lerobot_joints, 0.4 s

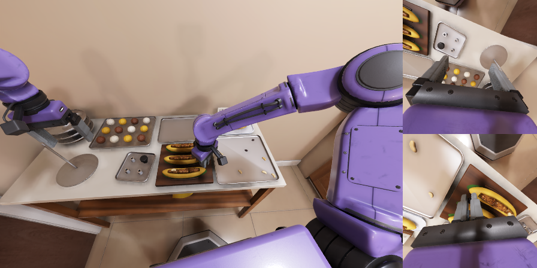R joints 137 23 43 119 -39 -63 49, 407 -94 87, 0 0 -100, -57 82 0, 10. L joints 168 16 0 98 7 -84 27, 480 320 265, 0 0 -100, 0 100 0, 94. Torso joints 676. Base. Camera 127 -17 591, 65 -15 -74, -22 -98 0
{"right_j1.pos": 137.3, "right_j2.pos": 23.2, "right_j3.pos": 43.3, "right_j4.pos": 119.2, "right_j5.pos": -39.5, "right_j6.pos": -63.2, "right_j7.pos": 48.6, "right_grip.pos": 11, "left_j1.pos": 168.5, "left_j2.pos": 16.4, "left_j3.pos": 0.5, "left_j4.pos": 98.3, "left_j5.pos": 6.9, "left_j6.pos": -83.7, "left_j7.pos": 27.1, "left_grip.pos": 100, "t1.pos": 676.3, "forward.pos": 0.0, "left.pos": 0.0, "turn_left.pos": 0.0}

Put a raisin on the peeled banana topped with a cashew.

{"right_j1.pos": 127.1, "right_j2.pos": 14.8, "right_j3.pos": 56.1, "right_j4.pos": 110.6, "right_j5.pos": -40.5, "right_j6.pos": -69.9, "right_j7.pos": 27.2, "right_grip.pos": 10, "left_j1.pos": 168.5, "left_j2.pos": 16.4, "left_j3.pos": 0.5, "left_j4.pos": 98.4, "left_j5.pos": 6.9, "left_j6.pos": -83.7, "left_j7.pos": 27.1, "left_grip.pos": 100, "t1.pos": 676.5, "forward.pos": -0.2, "left.pos": 0.0, "turn_left.pos": 0.0}
